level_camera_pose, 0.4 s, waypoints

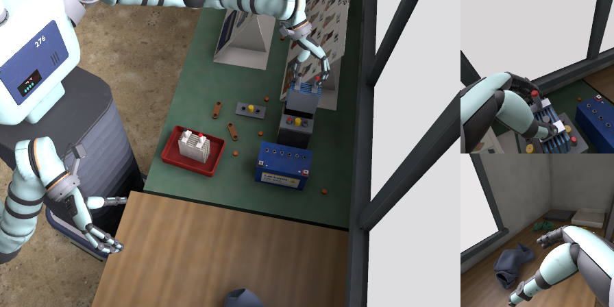R -207 805 288, 79 61 1, 3 -2 -100, 81, tips 13 -10 103, 18 89 104, 3 90 105. L 229 893 735, -15 84 -53, -98 -4 22, 50, tips 12 -7 105, 20 -69 105, 4 -71 105. Base. Camera 1153, 2 87 49, 100 -2 0
R448701322579561501503498400081t500500500i500500500m500500500 L557723434485584447402496522050t500500500i500500500m500500500 B500500500

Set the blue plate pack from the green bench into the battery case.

L558727436485583447402496521035t504470495i498515498m501516497
